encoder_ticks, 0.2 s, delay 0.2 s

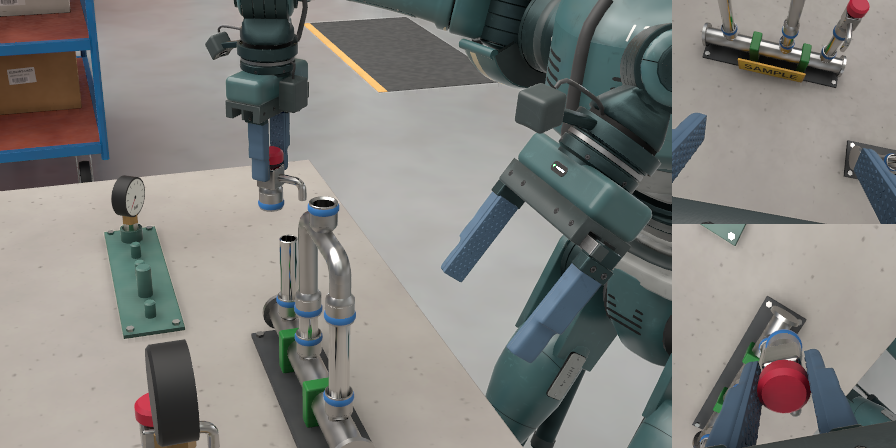R joints 104 45 -94 102 -79 94 -63, 455 -195 237, 0 0 -100, -87 -50 0, 31. L joints 118 67 -102 107 -91 68 -153, 531 300 316, 57 -15 -80, -26 -97 0, 110. Torso joints 387. Base. Camera 954 764 669, -48 -77 -43, -85 52 1
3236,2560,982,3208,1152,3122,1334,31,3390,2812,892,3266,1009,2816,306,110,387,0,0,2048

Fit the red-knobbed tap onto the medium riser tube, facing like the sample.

3240,2535,991,3243,1163,3120,1156,0,3391,2812,892,3267,1009,2816,306,110,387,0,0,2048
